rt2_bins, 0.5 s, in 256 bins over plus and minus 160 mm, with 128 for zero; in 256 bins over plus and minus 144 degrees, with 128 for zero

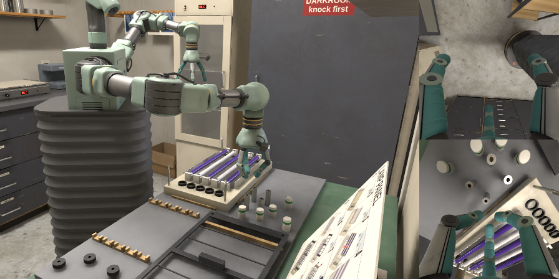R 539 -379 951, 1 0 -100, -94 35 -1, 22, tips 0 -21 146, 15 11 146, -15 10 145. L 393 376 1141, 0 0 -100, 0 -100 0, 142, tips 0 82 147, 71 -41 147, -71 -41 147. Base. Camera 309 -1301 1359, 10 95 -30, 99 -10 2

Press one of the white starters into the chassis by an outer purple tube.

0 129 49 115 128 129 136 206 128 127 129 129 127 128 127 128 128 128 128 128 128 128 128 0 128 128 128 128 128 128 128 128 128 128 128 128
